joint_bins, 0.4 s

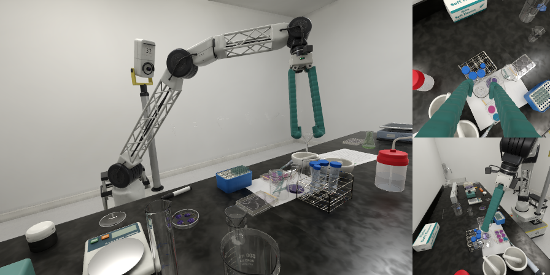R joints -46 34 55 -18 89 87, 815 601 218, 25 -19 -95, -65 -76 -2, 48. Torso joints 163. Camera 1257 -84 372, -86 47 -20, 49 87 -8

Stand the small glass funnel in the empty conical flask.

128 127 140 128 118 132 61 128
